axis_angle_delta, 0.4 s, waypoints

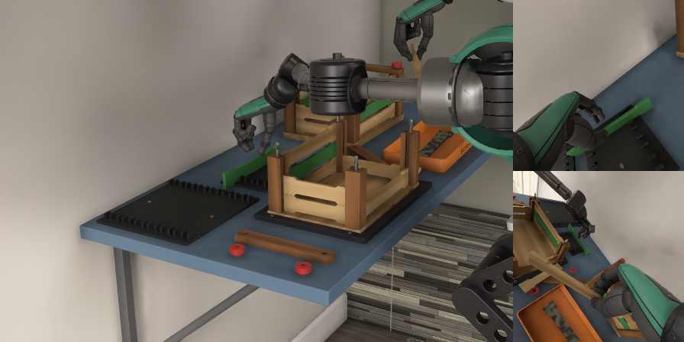R 435 -330 237, -1 1 -100, 91 42 -1, 2, tips 14 37 124, 23 54 125, 6 55 125, -10 39 58, -22 42 51. L 691 -63 61, 8 1 -100, -100 2 -8, 17, tips 15 -31 125, 24 -63 126, 7 -64 125, -10 -40 66, -22 -39 60. Base. Camera -284 1435 667, 51 -79 -35, -84 -54 -3

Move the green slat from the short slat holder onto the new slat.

right position: 0.0 0.0 0.0; gripper: 0.0; thumb: 0.1 1.6 -0.5; index: -0.2 -0.8 -0.3; middle: -0.1 -0.9 -0.5; ring: 0.0 0.1 0.0; little: 0.0 0.0 0.0
left position: 0.0 0.6 -3.0; rotation: -0.05 0.09 0.99 0.6; gripper: 0.2; thumb: 0.0 -0.8 0.0; index: 0.0 0.9 0.0; middle: 0.0 0.8 0.0; ring: 0.0 0.0 0.0; little: 0.0 0.0 -0.1
base: 0.0 0.0 0.0
